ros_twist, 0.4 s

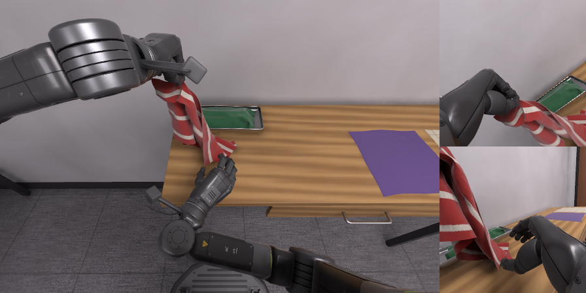R 388 22 906, 86 4 -51, 32 -82 48, 50, tips 15 14 125, 21 79 126, 4 79 126, -12 79 122, -28 82 109. L 468 91 1130, 42 -8 -90, -89 15 -43, 0, tips 14 -43 124, 20 -52 126, 2 -48 126, -13 -47 122, -28 -49 110. Base. Head 0 50. Camera 87 2 1378, 61 0 -79, 0 -100 0

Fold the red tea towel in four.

right_twist: {linear: {x: 0.035, y: 0.039, z: -0.006}, angular: {x: 0.46, y: -0.14, z: -0.24}}
right_gripper: {position: 0.050}
right_thumb: {thumb_x: 0.000, thumb_y: 0.000, thumb_z: 0.000}
right_index: {index_x: 0.000, index_y: 0.000, index_z: 0.000}
right_middle: {middle_x: 0.000, middle_y: 0.000, middle_z: 0.000}
right_ring: {ring_x: 0.000, ring_y: 0.000, ring_z: 0.000}
right_little: {little_x: 0.000, little_y: 0.000, little_z: 0.000}
left_twist: {linear: {x: 0.001, y: 0.000, z: 0.000}, angular: {x: 0.00, y: 0.00, z: 0.00}}
left_gripper: {position: 0.000}
left_thumb: {thumb_x: 0.000, thumb_y: 0.000, thumb_z: 0.000}
left_index: {index_x: 0.000, index_y: 0.000, index_z: 0.000}
left_middle: {middle_x: 0.000, middle_y: 0.000, middle_z: 0.000}
left_ring: {ring_x: 0.000, ring_y: 0.000, ring_z: 0.000}
left_little: {little_x: 0.000, little_y: 0.000, little_z: 0.000}
cmd_vel: {linear: {x: 0.000, y: 0.000}, angular: {z: 0.000}}
head: {pan: 0.00, tilt: 0.00}
